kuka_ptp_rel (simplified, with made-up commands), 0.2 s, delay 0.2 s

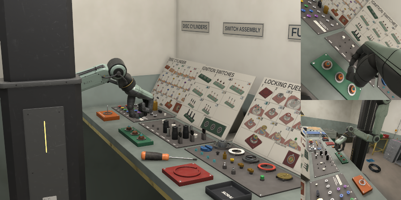R joints 100 -10 118 18 -75 -28, 90 -409 904, 1 0 -100, 33 -95 0, 0, tips 22 43 129, 25 66 132, 8 53 80, -14 51 71. Torso joints 757. Base. Camera -1456 63 1347, 92 -31 -22, -32 -95 -1

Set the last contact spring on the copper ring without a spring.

PTP_REL {A1 -0.87, A2 -1.66, A3 -2.12, A4 -2.67, A5 4.41, A6 4.58}
